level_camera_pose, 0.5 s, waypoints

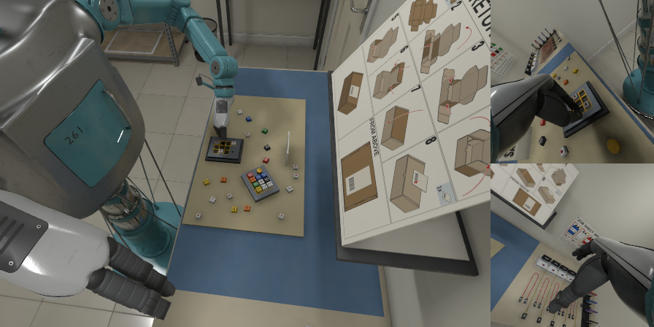R -142 288 69, 0 100 0, 95 0 -32, 96, tips 15 -12 123, 21 106 124, 4 106 125. L -102 762 635, 0 100 -1, 3 1 100, 0, tips 15 -35 124, 17 -50 125, 6 -43 72. Base. Camera 818, -3 83 56, 100 3 0
R465572267500600500595500468096t500500500i500500500m500500500 L474690409500600499503501600000t500500500i500500500m500500500 B500500500

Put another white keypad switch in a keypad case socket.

L493691416500600500483500598021t500514500i499479500m500500501
